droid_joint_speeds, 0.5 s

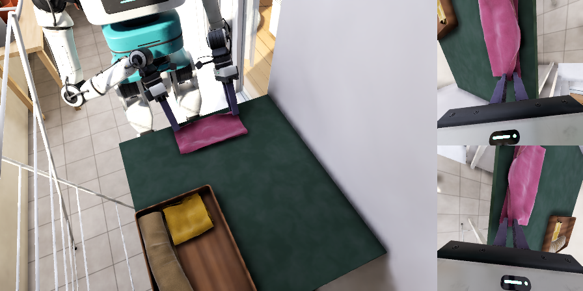R joints 17 14 -61 126 -5 -98 -30, 379 -8 33, 55 14 -82, 83 0 56, 14. L joints -12 16 -13 138 1 -89 -69, 397 218 35, 57 0 -82, -82 -1 -57, 18. Torso joints 378. Base. Camera 1017 -74 784, -54 19 -82, 38 93 -3

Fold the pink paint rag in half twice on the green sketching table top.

[0.00, -0.02, 0.03, 0.02, 0.05, -0.05, -0.01, 0.86, 0.03, 0.00, 0.00, 0.02, 0.03, -0.10, 0.00, 0.86, -0.002, 0.000, 0.000, 0.000]
